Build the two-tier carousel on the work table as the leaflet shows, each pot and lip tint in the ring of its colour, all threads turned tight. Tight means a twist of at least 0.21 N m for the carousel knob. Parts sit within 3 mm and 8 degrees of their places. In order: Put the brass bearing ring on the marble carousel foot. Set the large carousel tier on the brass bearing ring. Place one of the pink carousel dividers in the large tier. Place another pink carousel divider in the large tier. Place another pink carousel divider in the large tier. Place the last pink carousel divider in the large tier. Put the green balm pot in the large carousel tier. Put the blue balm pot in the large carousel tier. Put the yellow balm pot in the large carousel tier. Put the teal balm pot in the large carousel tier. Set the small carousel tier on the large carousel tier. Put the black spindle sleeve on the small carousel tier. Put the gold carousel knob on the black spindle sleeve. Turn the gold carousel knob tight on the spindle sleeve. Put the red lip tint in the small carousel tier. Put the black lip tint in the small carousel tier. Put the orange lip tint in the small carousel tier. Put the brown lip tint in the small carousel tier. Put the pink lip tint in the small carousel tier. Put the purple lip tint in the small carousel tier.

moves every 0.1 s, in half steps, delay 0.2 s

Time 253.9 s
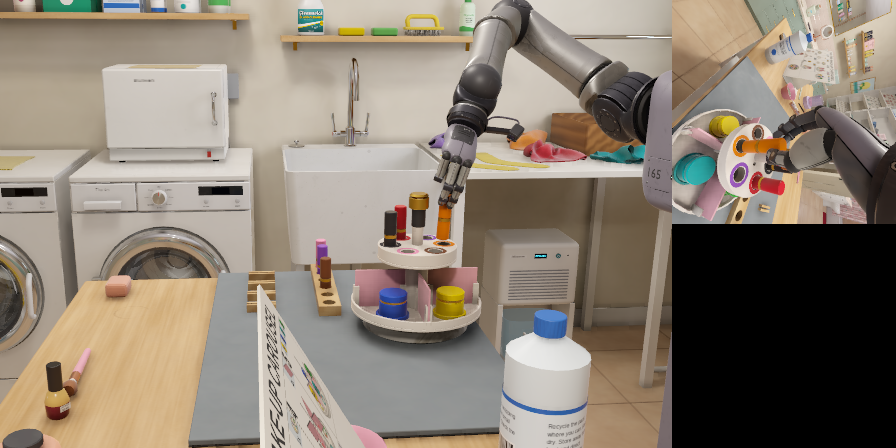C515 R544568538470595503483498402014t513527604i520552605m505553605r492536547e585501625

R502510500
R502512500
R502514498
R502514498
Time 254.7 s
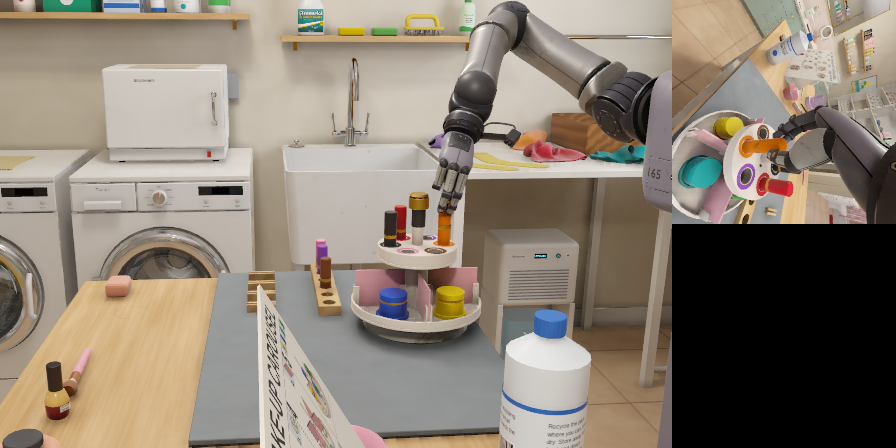C515 R544572538473596502483497402014t512527604i520552605m505553605r492536547e583502624

R502514500
R502510498
R502506498t501509497i499494498
hold
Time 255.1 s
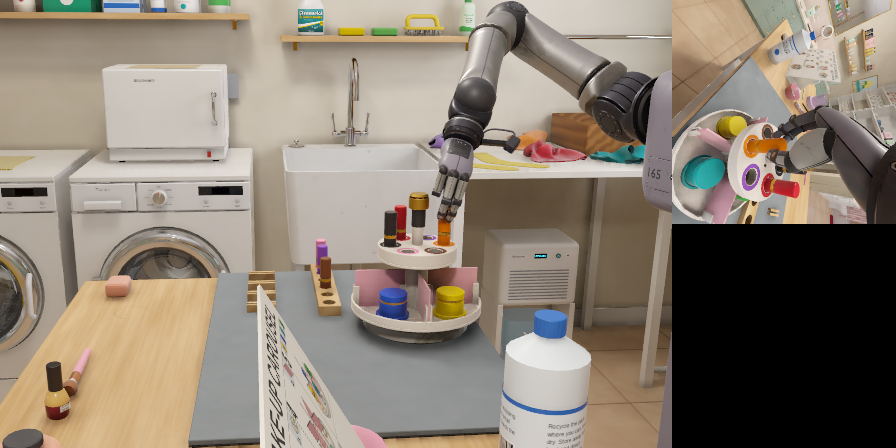C515 R544574538473596502483497402014t512527604i520552605m505553605r492536547e583502624

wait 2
Rt501507498i500497499m500497499
R502498500t500502500i500499500m500499500
R502496498t500499500i500501500m500501500
R502492498t500498500i500503500m500503500
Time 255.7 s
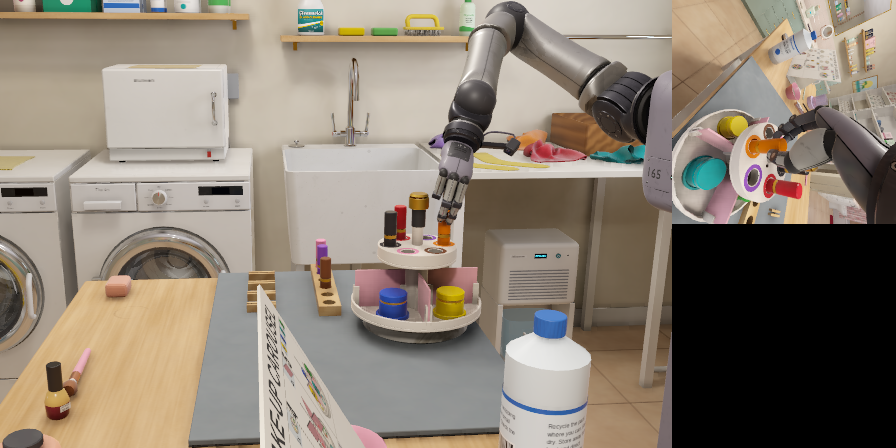C515 R544575538473596502483497402014t512526604i520552605m505553605r492536547e582502624

R502480498t500497500i500504500m500504500
R500462498t500495500i500506500m500505500r500500501
R498436500r500499504
R492416503t501496500i500504500m500503500r500498505
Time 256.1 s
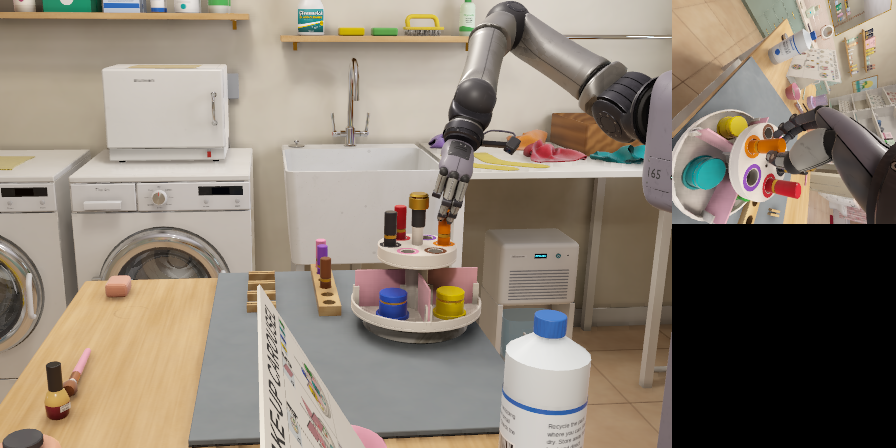C515 R544573538473596502483497402020t512523604i520555605m505556605r492536547e583502624

R480412513499500496500t501497500i500503500m500503500r500498506
R463420523499500494500t501497500
R439452539500500488500r500500503
R418484550500500486500r500500502
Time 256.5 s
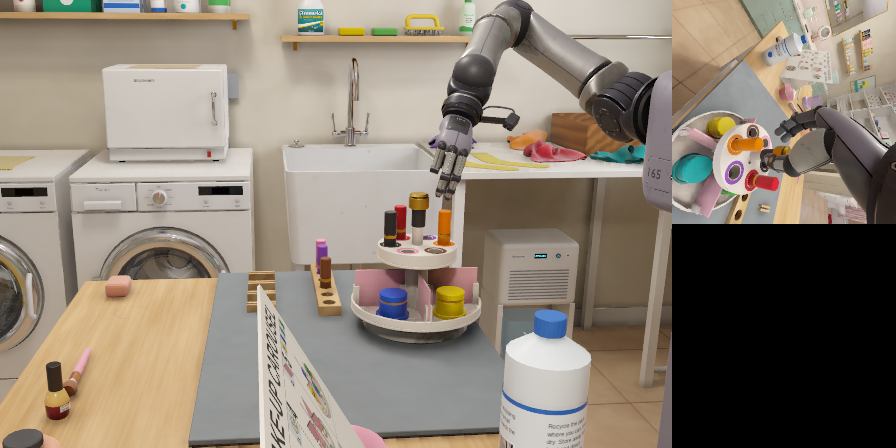C515 R542561540474596502482497402029t512519604i520560605m505560605r492534553e586502628

R405520560500500484500
R400544563498500484500
R402564562498500486500
R404574562500500486500
